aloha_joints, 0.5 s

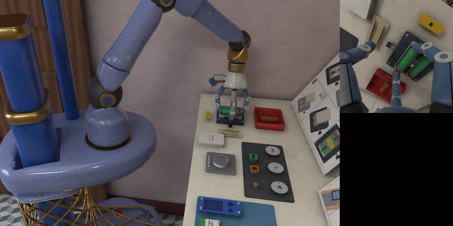R joints -6 27 0 100 -15 60 -53, 501 -7 48, -9 -22 -97, 38 89 -24, 77, tips 0 -52 147, 38 21 146, -38 22 147. Torso joints 418. Base. Camera 30 -908 681, 22 81 -54, 97 -25 2
[-0.100, 0.478, 0.009, 1.748, -0.254, 1.047, -0.919, 0.54, 0.000, -0.052, 0.147, 0.038, 0.021, 0.146, -0.038, 0.022, 0.147, 0.418, 0.000, 0.000, 0.000]

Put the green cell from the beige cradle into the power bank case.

[-0.099, 0.484, 0.008, 1.753, -0.256, 1.035, -0.917, 0.44, 0.000, -0.052, 0.146, 0.031, 0.021, 0.145, -0.028, 0.021, 0.146, 0.418, 0.000, 0.000, 0.000]
